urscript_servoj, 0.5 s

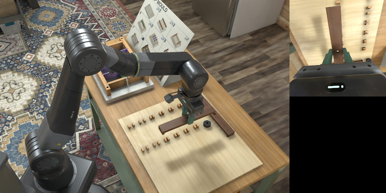R joints 50 35 73 -1 72 -2, 345 -460 150, 0 0 -100, 74 68 0, 33. Torso joints 348. Base. Camera -395 -523 1084, 63 20 -75, 30 -96 -1
servoj([0.8698, 0.6076, 1.2775, -0.0133, 1.2510, -0.0360])
rq_move(177)
set_torso([0.348])
set_base([0.000, 0.000, 0.0000])

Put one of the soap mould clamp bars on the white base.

servoj([0.5642, 0.5126, 1.4328, -0.0076, 1.1959, 0.2680])
rq_move(201)
set_base([0.000, 0.000, 0.0001])
